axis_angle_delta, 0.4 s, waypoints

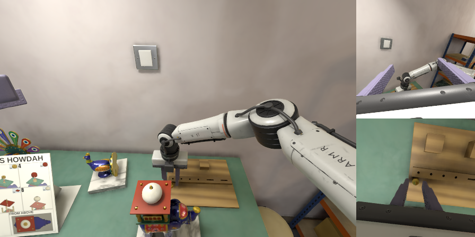R 537 -89 43, 0 0 -100, -30 -95 0, 38. L 379 143 549, 51 -86 -7, -78 -49 38, 128. Base. Camera 156 -22 633, 80 -21 -56, -25 -97 0

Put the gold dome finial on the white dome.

right position: 0.1 0.0 -2.1; rotation: 0.00 -0.97 0.23 0.4
left position: 0.0 0.0 0.0
base: 0.0 0.0 0.0
